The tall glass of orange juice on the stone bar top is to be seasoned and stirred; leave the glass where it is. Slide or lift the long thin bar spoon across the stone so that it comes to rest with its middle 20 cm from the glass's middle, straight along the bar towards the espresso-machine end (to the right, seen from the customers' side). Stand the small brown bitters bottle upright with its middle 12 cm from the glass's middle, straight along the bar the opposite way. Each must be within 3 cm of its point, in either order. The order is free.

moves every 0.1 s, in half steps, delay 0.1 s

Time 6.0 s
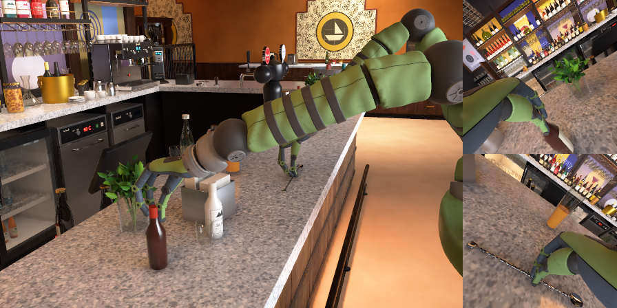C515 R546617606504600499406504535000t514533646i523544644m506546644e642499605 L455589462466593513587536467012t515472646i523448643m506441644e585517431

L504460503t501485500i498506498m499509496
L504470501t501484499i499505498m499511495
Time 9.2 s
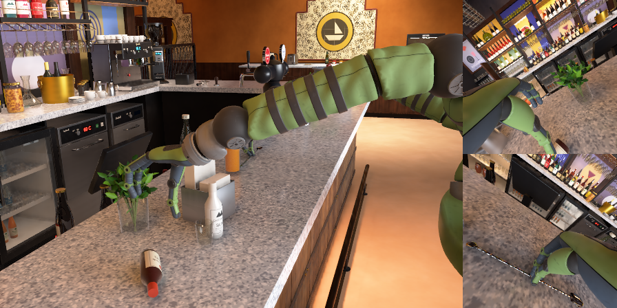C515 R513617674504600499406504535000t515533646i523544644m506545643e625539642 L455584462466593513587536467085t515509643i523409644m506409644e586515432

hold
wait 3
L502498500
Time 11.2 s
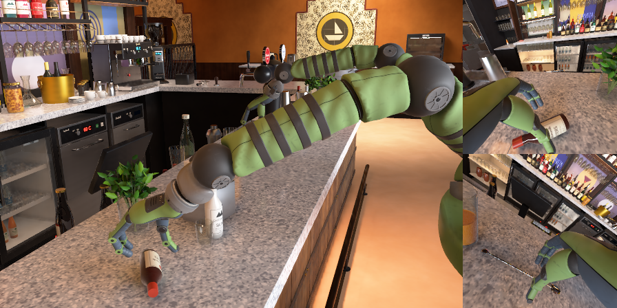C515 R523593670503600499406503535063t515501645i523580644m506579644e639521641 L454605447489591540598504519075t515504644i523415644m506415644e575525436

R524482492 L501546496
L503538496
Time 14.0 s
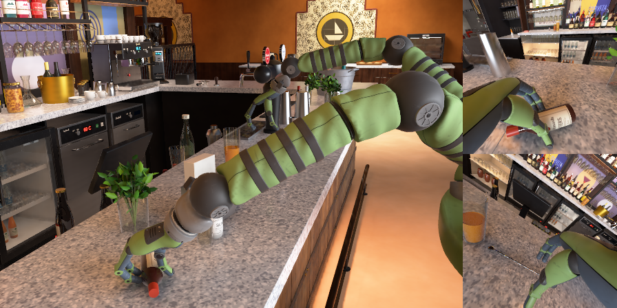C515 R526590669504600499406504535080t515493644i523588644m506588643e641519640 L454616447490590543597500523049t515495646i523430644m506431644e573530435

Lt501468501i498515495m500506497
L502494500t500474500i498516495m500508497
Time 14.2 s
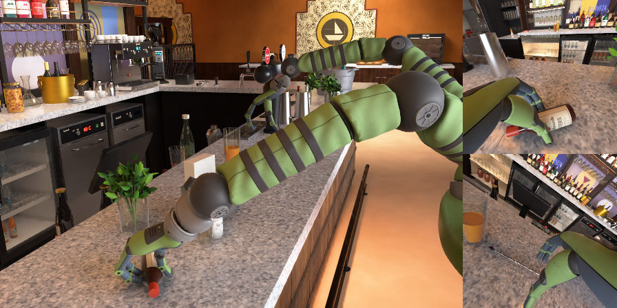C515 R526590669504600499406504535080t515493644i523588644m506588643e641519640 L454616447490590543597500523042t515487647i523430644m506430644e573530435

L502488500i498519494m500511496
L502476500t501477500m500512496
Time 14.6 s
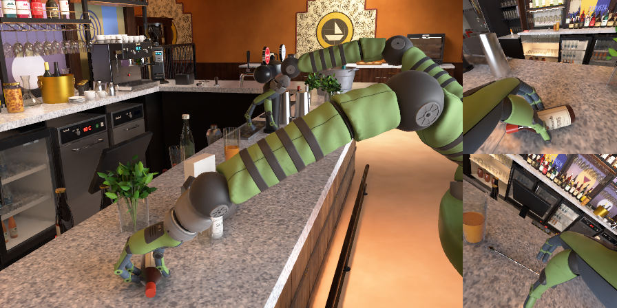C515 R526590669504600499406504535080t515493644i523588644m506588643e641519640 L454614447490590543597500523041t514485647i523430644m506429644e573529435

L504436501
L504442501
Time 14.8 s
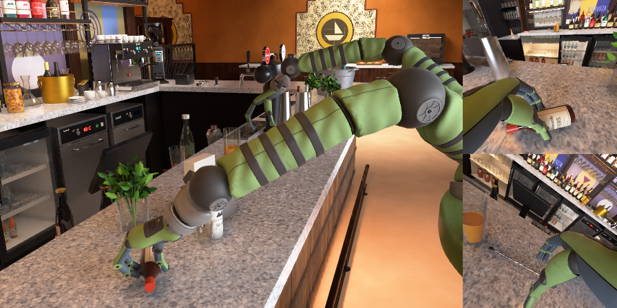C515 R526590669504600499406504535080t515493644i523588644m506588643e641519640 L454610447490590543597500523041t514485647i523430644m506429644e574527436

L502460500
hold
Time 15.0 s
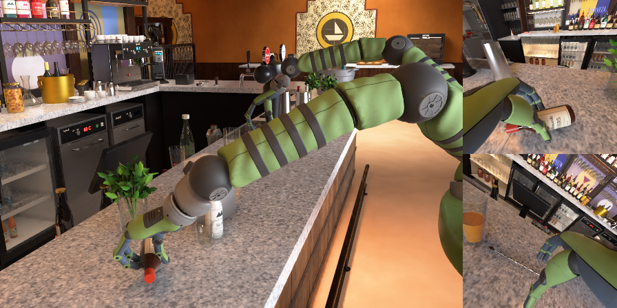C515 R526590669504600499406504535080t515493644i523588644m506588643e641519640 L454606447490590543597500523041t514485647i523430644m506429644e575525437

Lt504477500
hold
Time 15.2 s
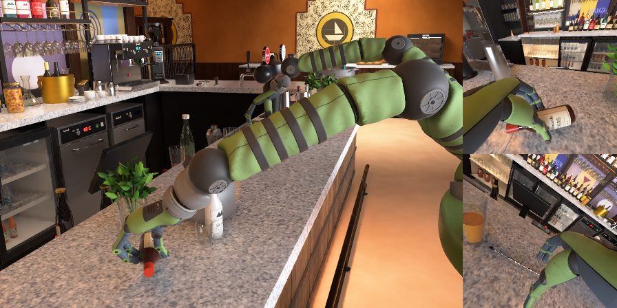C515 R526590669504600499406504535080t515493644i523588644m506588643e641519640 L454605447490590543597500523041t514485647i523430644m506429644e575525437

hold
L525486509492510509500
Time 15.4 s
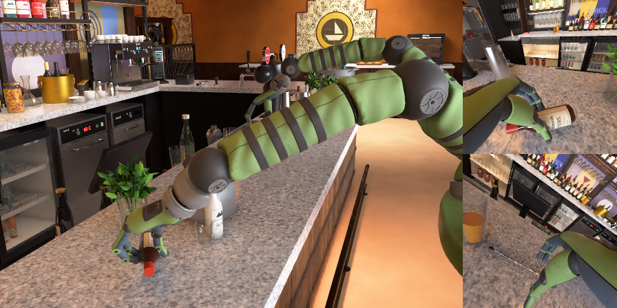C515 R526590669504600499406504535080t515493644i523588644m506588643e641519640 L454605447490590543597500523041t515485647i523430644m506429644e575525437

L552478516483520517500
L587464526475528526500
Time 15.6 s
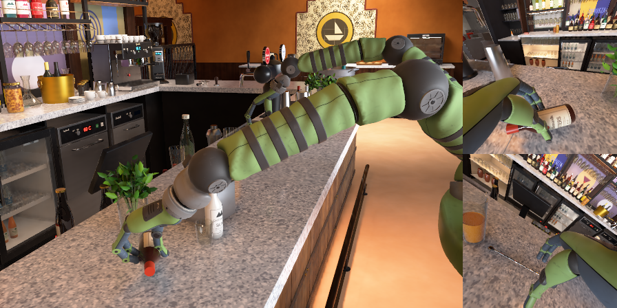C515 R526590669504600499406504535080t515493644i523588644m506588643e641519640 L456604447489591540598504520041t515485647i523430644m506430644e578523436

L612454533473530527500
L631448542472532529500
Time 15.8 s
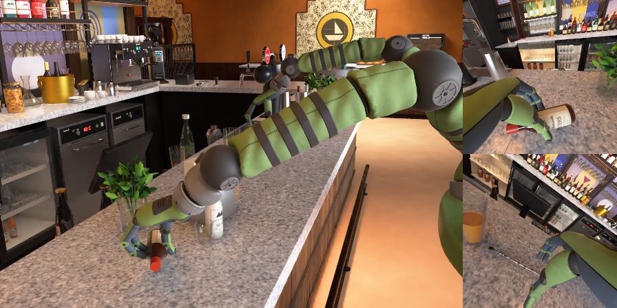C515 R526590669504600499406504535080t515493644i523588644m506588643e641519640 L461602448486592536599510513041t515485647i523430644m506430644e585516432

L635446549473532527500
L626454556473530526500
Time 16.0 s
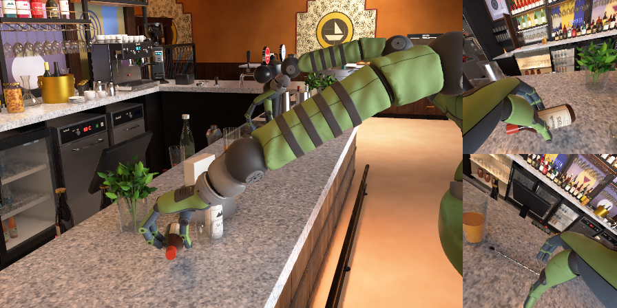C515 R526590669504600499406504535080t515493644i523588644m506588643e641519640 L471598451481593530598519504041t515485647i523430644m506430644e596510429

L610462557476526522500
L597468560478524520500
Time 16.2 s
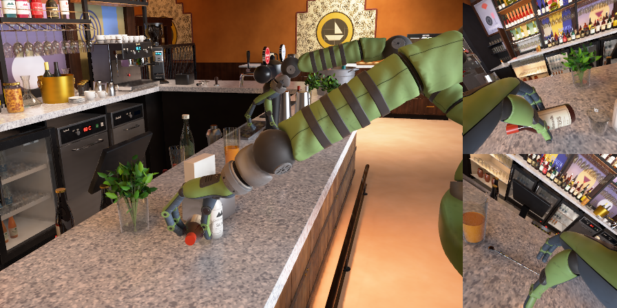C515 R526590669504600499406504535080t515493644i523588644m506588643e641519640 L482594456475594524596527493041t515485647i523430644m506430644e604505426

L593472570480526521500
L594474584478528520500
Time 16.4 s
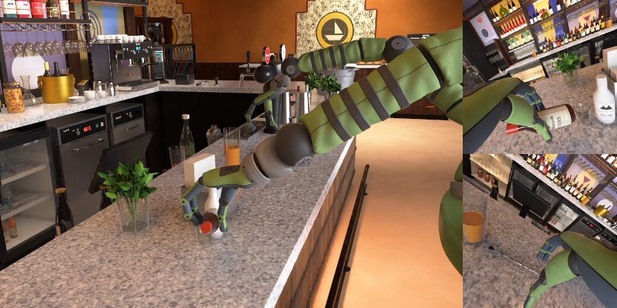C515 R526590669504600499406504535080t515493644i523588644m506588643e641519640 L487593460472594521594530487041t515485647i523430644m506430644e610503424

L593476603477530524500
L588480620475530526500
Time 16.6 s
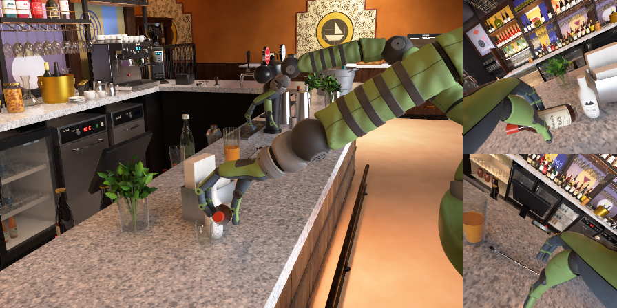C515 R526590669504600499406504535080t515493644i523588644m506588643e641519640 L494591466469593517591535478041t516485647i523430644m506430644e615502423

L579486634475532528500
L569492643473534527500t501477500i498518495m500510497
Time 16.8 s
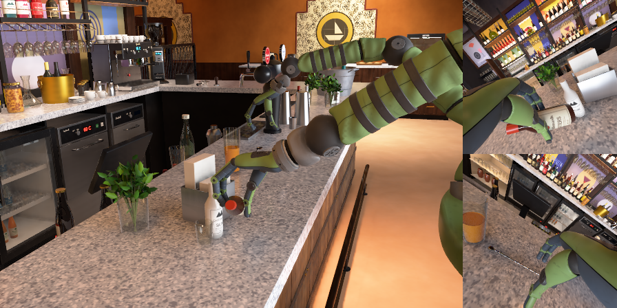C515 R526590669504600499406504535080t515493644i523588644m506588643e641519640 L501589475463592513586539468041t516485647i523430644m506430644e618500424

L562498648473534527500
L558502647473534527500
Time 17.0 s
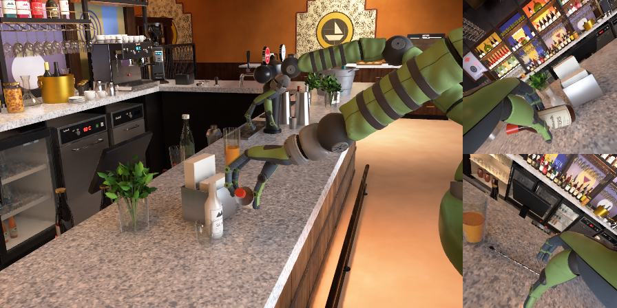C515 R526590669504600499406504535080t515493644i523588644m506588643e641519640 L506589489456589509578543455041t515485647i523430644m506429644e617499426

L556504647473532527500e454506528
L554504646472532529500e441516524
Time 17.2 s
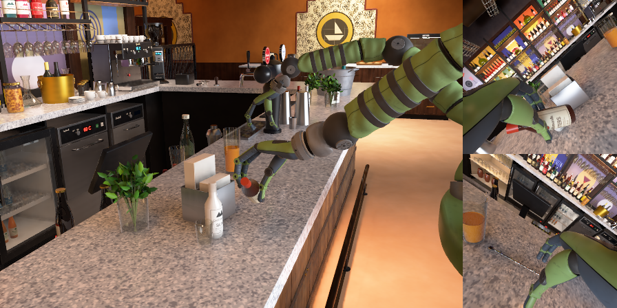C515 R526590669504600499406504535080t515493644i523588644m506588643e641519640 L510589500450586507570545445041t515485647i523430644m506429644e615498429

L548504647472532529500e426524525
L542506648472534529500e415530533
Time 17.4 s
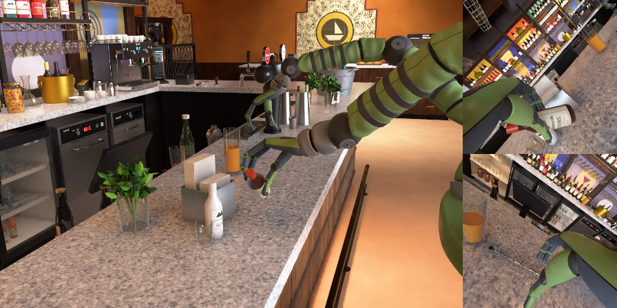C515 R526590669504600499406504535080t515493644i523588644m506588643e641519640 L513590509445583505564546438041t515485647i523430644m506429644e610500431

L531506650473534527500e403538543
L519508652473534527500e393546553
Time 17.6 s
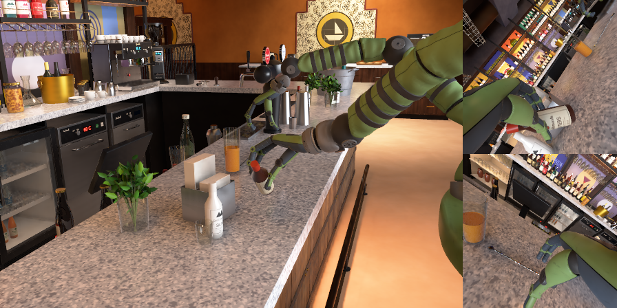C515 R526590669503600499406504535080t515493644i523588644m506588643e641519640 L515590520439579504554545429041t515485647i523430644m506429644e603502434

L502508653473532527500e386552565
L489508650472532529500e389556575
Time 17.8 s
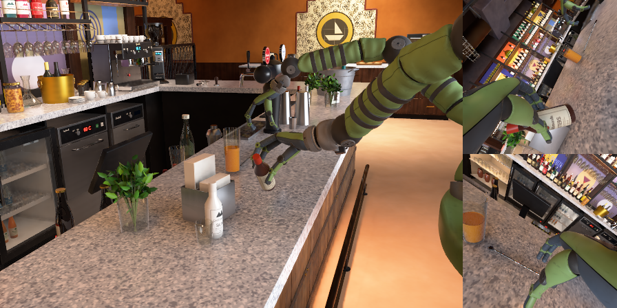C515 R526590669503600499406504535080t515493644i523588644m506588643e641519640 L516590532434575504544543421041t515485647i523430644m506429644e594506438

L473508648470532529500e395558584
L459508643470532529500
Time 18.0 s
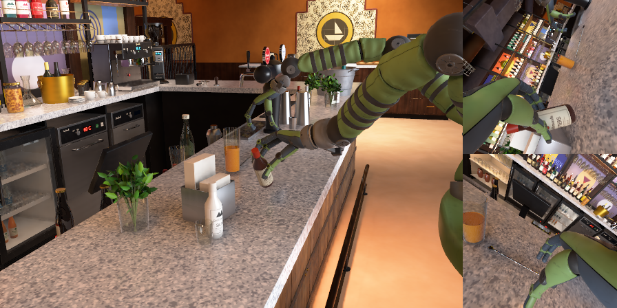C515 R526590669503600499406504535080t515493644i523588644m506588643e641519640 L514591547427568504532539413041t515485647i523430644m506429644e586510444

L444508636472534529500
L433510630472534529500
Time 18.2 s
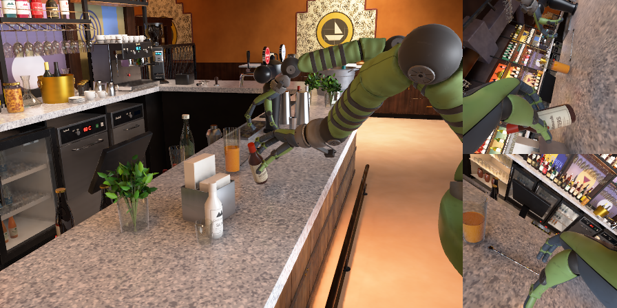C515 R526590669503600499406504535080t515493644i523588644m506588643e641519640 L510592558422563505521533408041t515485647i523430644m506429644e579514451

L426510627472534529500e434558592
L422512624472534529500e442558595
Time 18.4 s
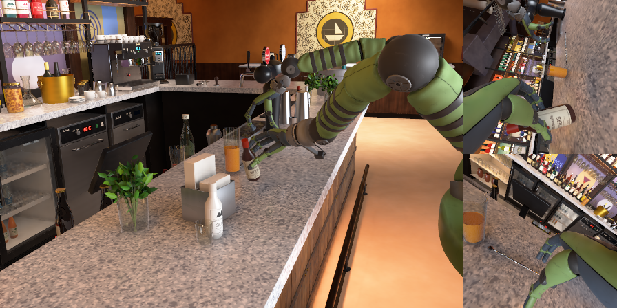C515 R526590669503600499406504535080t515493644i523588644m506588643e641519640 L505592566419559507513529405041t515485647i523430644m506429644e574518459

L423514620472534529500e448560594
L424518612472532529500e454560593
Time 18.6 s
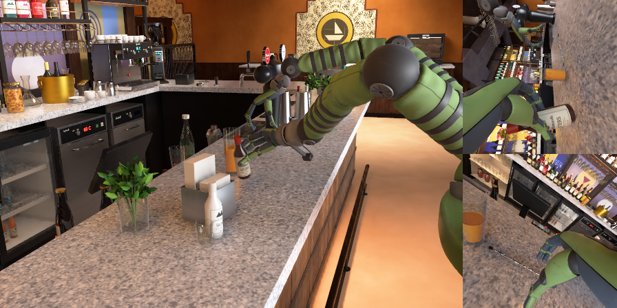C515 R526590669503600499406504535080t515493644i523588644m506588643e641519640 L499593576416553510502522402041t515485647i523430644m506429644e569523466

L431522599477528524500e460560586
L440526584485520518500t503478500e466560577
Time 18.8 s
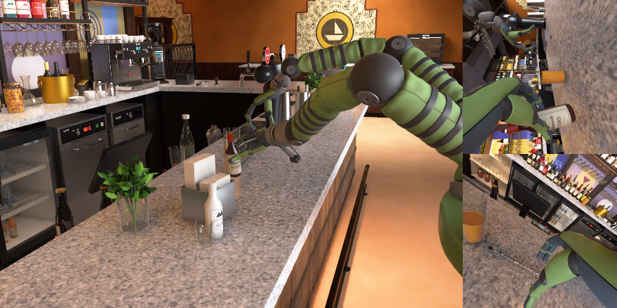C515 R526590669503600499406504535080t515493644i523588644m506588643e641519640 L491595587412546514490512401041t515485647i523430644m506429644e566527474

L456532561e471556560
L470534539e476548540
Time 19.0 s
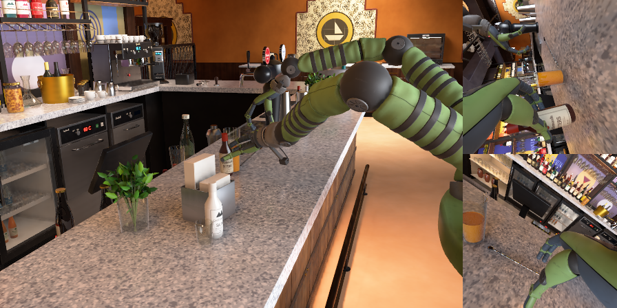C515 R526590669503600499406504535080t515493644i523588644m506588643e641519640 L487598594411543517486509401041t516485647i523430644m506429644e564531479

L486532520500502502500e480540523
L493526507e484532511
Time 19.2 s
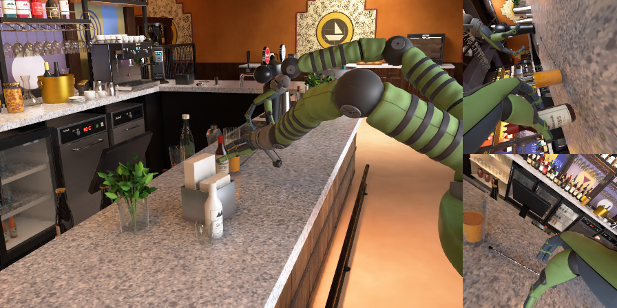C515 R526590669503600499406504535080t515493644i523588644m506588643e641519640 L485600596411543517485508401041t516485647i523430644m506430644e562534482

L498520500e487524504
L500514498e491518502
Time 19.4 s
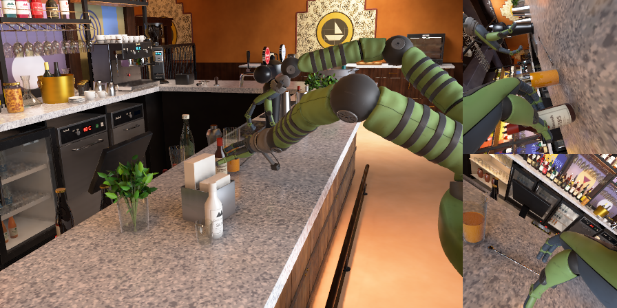C515 R526590669503600499406504535080t515493644i523588644m506588643e641519640 L485602596411543517485508401041t516485647i523430644m506430644e561536482

L503510496e494512501
Le496508501
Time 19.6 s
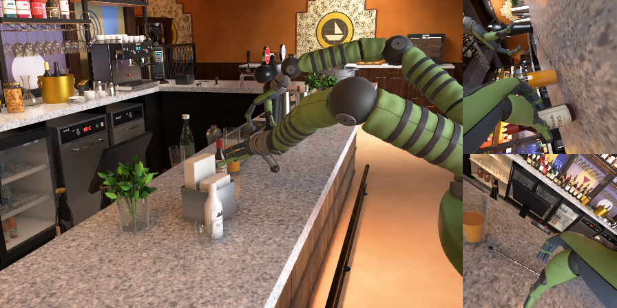C515 R526590669503600499406504535080t515493644i523588644m506588643e641519640 L485603596411543517485508401041t516485647i523430644m506430644e561537482

hold
hold
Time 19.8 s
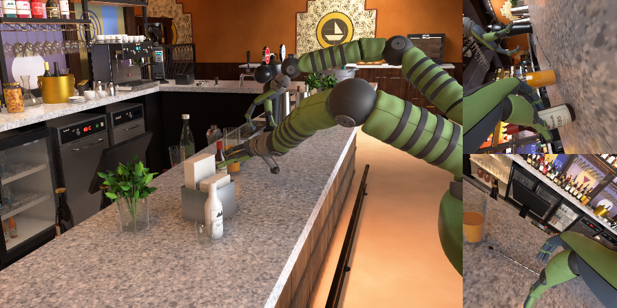C515 R526590669503600499406504535080t515493644i523588644m506588643e641519640 L485604596411543517485508402041t516485647i523430644m506430644e561537482

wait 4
L501498496
hold
hold
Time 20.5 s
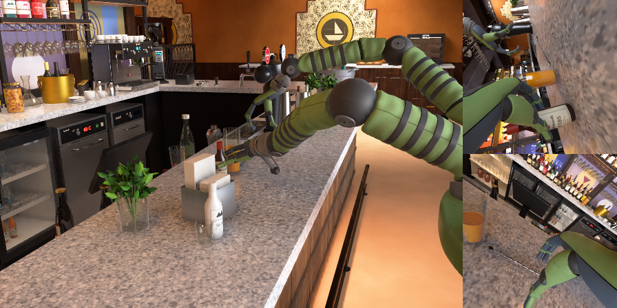C515 R526590669504600499406504535080t515493644i523588644m506588643e641519640 L485604596411543517485508402041t516485647i523430644m506430644e561537481

Lt500478500i499518495m499510497
hold
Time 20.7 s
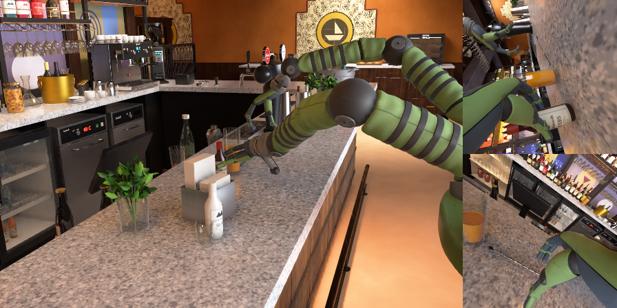C515 R526590669503600499406504535080t515493644i523588644m506588643e641519640 L485604596411543517485508402041t516485647i523430644m506429644e561537481

hold
Lt501486501i499512497m500507498
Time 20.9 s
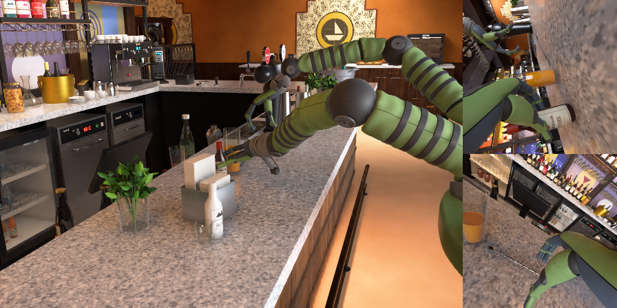C515 R526590669504600499406504535080t515493644i523588644m506588643e641519640 L485604596411543517485508402041t515485647i524430644m506429645e561538481

Lt501497500i499503499m500502499
Lt501501500i500499500m500499500
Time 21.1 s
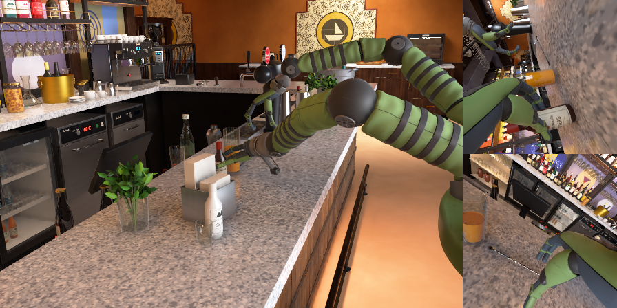C515 R526590669504600499406504535080t515493644i523588644m506588643e641519640 L485604596411543517485508402042t515486647i524430644m506429645e561538481

Lt501501500i500498500m500499500
Lt500501500i500498500m500498500
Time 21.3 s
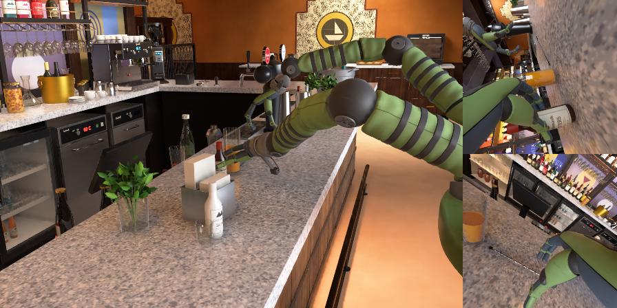C515 R526590669503600499406504535080t515493644i523588644m506588643e641519640 L485604596411543517485508402045t515488647i524428645m506427645e561537481

Lt500502500i500498500m500498500
Lt500507499i499494499m500494499
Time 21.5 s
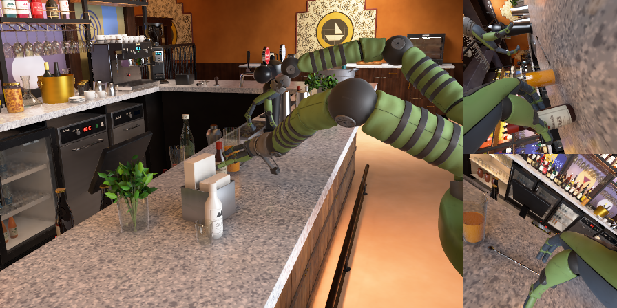C515 R526590669503600499406504535080t515493644i523588644m506588643e641519640 L485604596411543517485508402046t515488647i524427645m506426645e561537481

Lt500513498i499490499m500489499
Lt500515497i500488499m500488499
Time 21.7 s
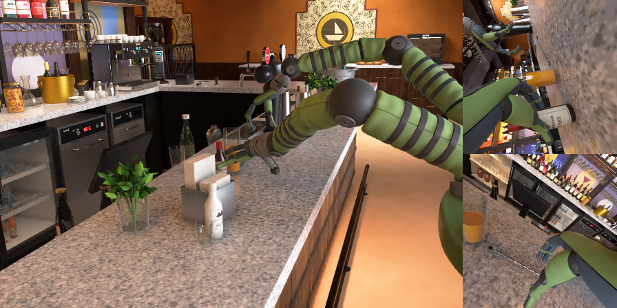C515 R526590669503600499406504535080t515493644i523588644m506588643e641519640 L485604596411543517485508402054t515492646i523423644m506423644e561537481

Li500492500m500492500
Lm500497500
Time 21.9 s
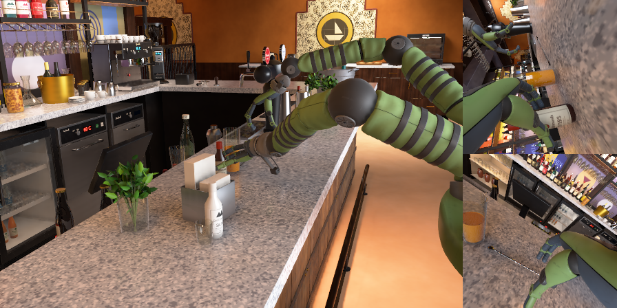C515 R526590669503600499406504535080t515493644i523588644m506588643e641519640 L485604596411543517485508402072t515501645i523415644m506414644e561537481

hold
L507496497
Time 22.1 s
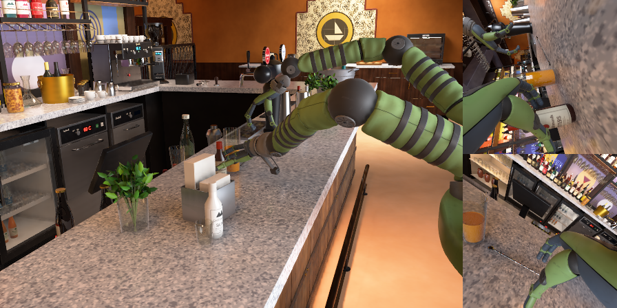C515 R526590669503600499406504535080t515493644i523588644m506588643e641519640 L485604596411543517485508402076t515504644i523413644m506413644e561537481

L521488494
L540478491
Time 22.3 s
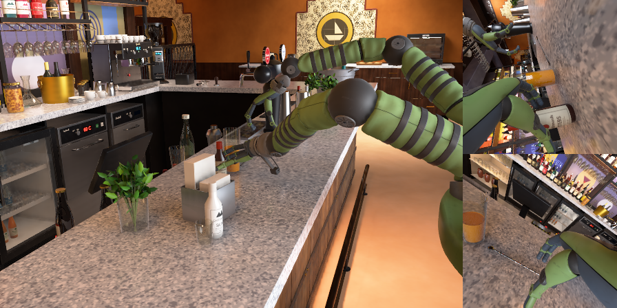C515 R526590669504600499406504535080t515493644i523588644m506588643e641519640 L485604596411543517485508402076t515504644i523413644m506413644e561537481

L561464487e523456486
L576450484e532442481
